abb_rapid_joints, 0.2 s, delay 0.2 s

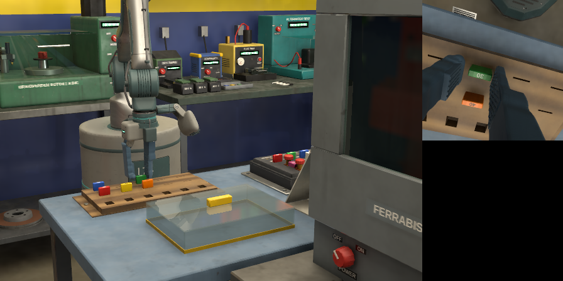R joints 17 25 131 0 24 -17, 409 -116 40, -1 0 -100, 1 100 0, 36. Torso joints 222. Base. Camera 1811 -702 499, -85 48 -24, 49 87 0
MoveAbsJ [17.1,25.0,131.0,0.2,24.4,-16.6], vmax, fine, tool0;
g_MoveTo 35.9;
Set_torso [222.3];
Set_base [0.0,0.0,0.0];

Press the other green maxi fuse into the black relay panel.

MoveAbsJ [17.3,26.9,131.1,-0.1,22.3,-16.4], vmax, fine, tool0;
g_MoveTo 0.0;
